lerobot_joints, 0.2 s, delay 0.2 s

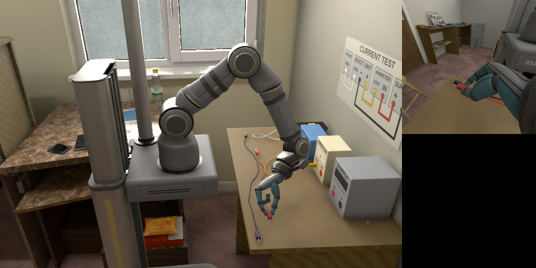R joints 2 42 -9 112 145 -70 31, 310 -198 53, -3 -67 -74, -100 3 1, 0, tips 13 31 104, 13 49 104, 5 37 54. Torso joints 573. Base. Camera 78 -905 693, 5 88 -47, 100 -7 -3
{"j1.pos": 2.3, "j2.pos": 42.2, "j3.pos": -8.9, "j4.pos": 112.1, "j5.pos": 144.5, "j6.pos": -69.8, "j7.pos": 31.0, "grip.pos": 0, "thumb_x.pos": 12.6, "thumb_y.pos": 30.8, "thumb_z.pos": 103.5, "index_x.pos": 13.4, "index_y.pos": 49.1, "index_z.pos": 104.4, "middle_x.pos": 5.4, "middle_y.pos": 36.9, "middle_z.pos": 53.5, "t1.pos": 572.8, "forward.pos": 0.0, "left.pos": 0.0, "turn_left.pos": 0.0}

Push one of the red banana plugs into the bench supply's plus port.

{"j1.pos": -5.1, "j2.pos": 38.0, "j3.pos": -7.1, "j4.pos": 117.9, "j5.pos": 132.5, "j6.pos": -65.4, "j7.pos": 30.3, "grip.pos": 0, "thumb_x.pos": 15.0, "thumb_y.pos": 50.5, "thumb_z.pos": 95.3, "index_x.pos": 17.4, "index_y.pos": 30.2, "index_z.pos": 96.0, "middle_x.pos": 5.3, "middle_y.pos": 36.9, "middle_z.pos": 54.1, "t1.pos": 572.8, "forward.pos": 0.2, "left.pos": 0.0, "turn_left.pos": 0.0}
